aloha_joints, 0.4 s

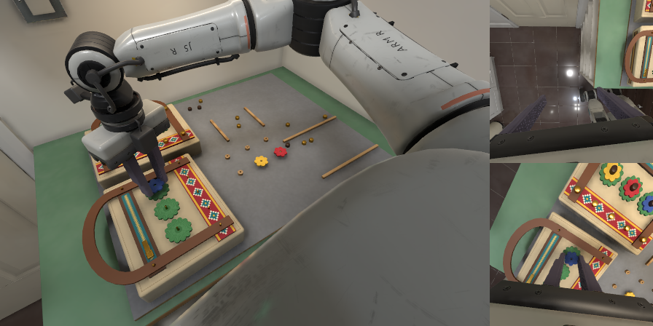R joints 99 27 -102 92 -82 82 -133, 481 -107 89, 0 1 -100, 29 -96 -1, 32. L joints 145 60 -126 113 118 -93 45, 380 300 247, 0 0 -100, 0 -100 0, 128. Torso joints 372. Base. Head -41 48. Camera 129 -52 489, 50 -44 -75, -66 -75 0
[2.526, 1.040, -2.194, 1.966, 2.063, -1.629, 0.793, 1.00, 1.728, 0.476, -1.779, 1.609, -1.429, 1.425, -2.328, 0.25, 0.372, 0.000, 0.000, 0.000, -0.724, 0.842]

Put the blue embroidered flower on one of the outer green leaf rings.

[2.526, 1.040, -2.194, 1.966, 2.063, -1.629, 0.793, 1.00, 1.714, 0.473, -1.786, 1.606, -1.442, 1.412, -2.327, 0.00, 0.372, 0.000, 0.000, 0.000, -0.722, 0.841]
